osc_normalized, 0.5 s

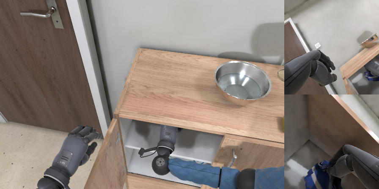R 564 -460 692, 24 -85 -47, 13 -45 88, 0, tips 16 36 124, 24 51 125, 6 51 125, -13 47 120. L 661 -133 889, 12 -76 -64, -11 63 -77, 12, tips 17 -32 124, 25 -61 124, 6 -61 124, -14 -61 121. Camera 339 95 1513, 36 -55 -75, -85 -52 -2

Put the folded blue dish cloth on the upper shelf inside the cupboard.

[0.038, -0.083, -0.183, 0.055, 0.011, -0.011, 1.00, 0.000, 0.000, 0.000, 0.000, 0.000, 0.000, 0.000, 0.000, 0.000, 0.000, 0.000, 0.000, 0.000, 0.000, 0.000, 0.000, 0.000, 0.000, 0.74, 0.000, 0.000, 0.000, 0.000, 0.000, 0.000, 0.000, 0.000, 0.000, 0.000, 0.000, 0.000]
